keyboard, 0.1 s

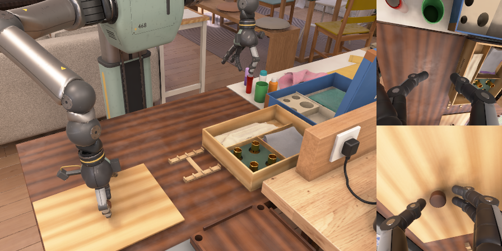R -212 665 636, 11 99 -2, -19 4 98, 48, tips 0 -34 145, 23 31 146, 0 31 146, -23 101 131. L 220 526 1197, 3 98 -20, 57 -18 -80, 40, tips 0 30 145, 23 -102 129, 0 -28 147, -23 -103 129. Base. Camera 1505, 0 55 84, 100 0 0

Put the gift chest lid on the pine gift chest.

R> x3 thumb 0 3 0 index 0 -3 0 middle 0 -3 0
